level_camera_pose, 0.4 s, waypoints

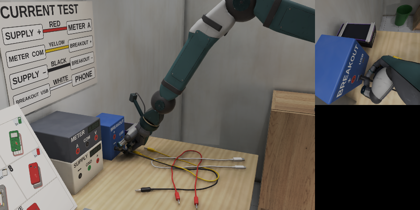R -129 482 897, -79 53 -30, 22 71 67, 1, tips 16 34 106, 19 56 108, 6 45 63. Base. Camera 1330, 0 33 94, 100 0 0
R468620474421553470522571567001t500500500i500500500m500500500 B500500500

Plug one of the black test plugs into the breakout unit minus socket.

R470617475422554469521569569009t501496500i500506499m500499505
